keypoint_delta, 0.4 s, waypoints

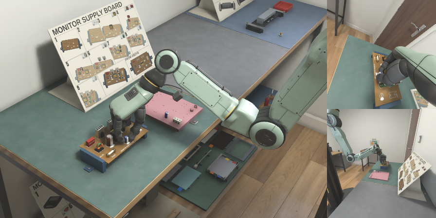R -64 812 958, -3 100 -1, -90 -3 -44, 2, tips 20 43 149, 22 74 150, 8 54 76, -13 51 67. Camera 876, 3 59 81, 100 -6 0

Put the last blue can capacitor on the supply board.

R499496500506500501497500496t500496500i500501500m500498506r500497508
